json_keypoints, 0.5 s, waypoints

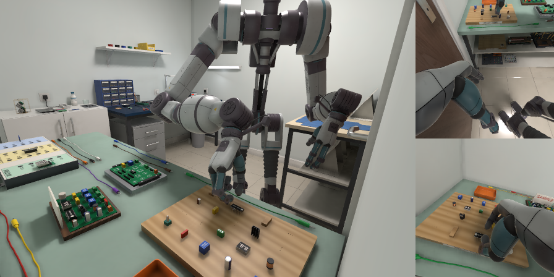R 636 -148 48, 21 27 -94, 77 -64 -1, 8, tips 24 38 133, 26 78 136, 9 54 93. L 256 187 50, -40 -26 -88, -91 25 34, 119, tips 21 14 152, 30 -130 154, 6 -130 154. Base. Camera 1132 -182 376, -95 -8 -31, -9 100 2
{"right": {"points": [610.4, -180.5, 160.9, 625.1, -139.4, 48.3, 646.3, -157.0, 47.9], "thumb": [24.1, 38.3, 132.9], "index": [26.2, 78.2, 135.6], "middle": [8.9, 54.3, 92.6]}, "left": {"points": [303.9, 218.7, 155.5, 192.8, 204.4, 73.8, 318.9, 170.1, 26.4], "thumb": [21.4, 13.6, 151.9], "index": [29.9, -129.6, 153.6], "middle": [5.8, -130.1, 154.5]}, "base": [0.0, 0.0, 0.000]}

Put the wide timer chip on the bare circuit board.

{"right": {"points": [623.5, -169.3, 144.9, 638.3, -128.3, 32.3, 659.1, -145.6, 31.9], "thumb": [24.1, 39.3, 132.9], "index": [26.2, 78.2, 135.5], "middle": [8.9, 54.3, 92.7]}, "left": {"points": [303.8, 217.8, 154.8, 192.6, 203.5, 73.1, 318.7, 169.2, 25.8], "thumb": [21.3, 13.5, 151.9], "middle": [5.7, -130.1, 154.5]}, "base": [-0.1, -0.2, 0.000]}
